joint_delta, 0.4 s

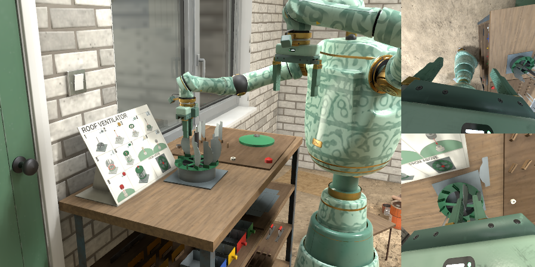R joints 67 33 -53 69 104 -125 -66, 566 -294 165, 0 -1 -100, -70 -72 1, 22. L joints 133 50 -105 102 -106 124 -147, 422 260 433, 0 0 -100, 43 -90 0, 110. Torso joints 407. Base. Camera 1010 1202 621, -30 -91 -28, -95 32 0

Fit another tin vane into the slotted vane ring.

R537522490526565450556500 B500500500
